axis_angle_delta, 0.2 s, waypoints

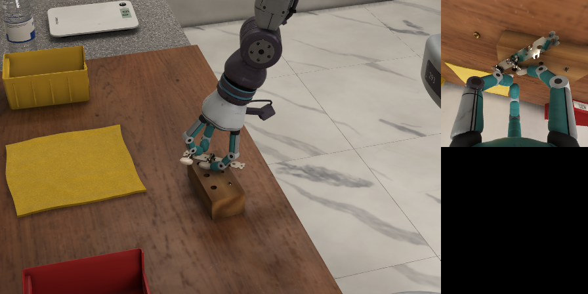R 493 -132 63, 39 -12 -91, 32 95 1, 18, tips 0 -10 111, 25 14 123, -8 5 111. Camera 735 823 762, -23 -79 -57, -96 28 -1

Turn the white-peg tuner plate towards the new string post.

position: 0.2 -0.9 -0.1; rotation: 0.36 -0.13 -0.92 14.3; gripper: 1.8; thumb: 0.0 0.0 0.0; index: 0.0 0.0 0.0; middle: 0.0 0.0 0.0
